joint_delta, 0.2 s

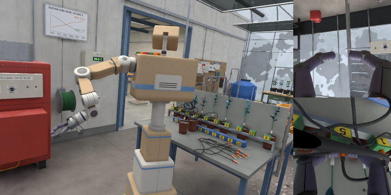R joints 67 43 -87 44 -51 -21 47, 513 -560 154, 30 -33 -90, 77 64 2, 7, tips 0 -11 130, 0 12 131. L joints -47 67 -100 88 70 -74 78, -275 681 212, -18 84 -51, -98 -21 0, 25, tips 0 21 130, 0 -20 131. Torso joints 678. Base. Camera -1285 517 625, 94 -30 -18, -29 -95 9

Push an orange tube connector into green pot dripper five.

R501511502515496496504493t500520484i500468474 L500500500500500500500499t500500500i500499500 B500500500
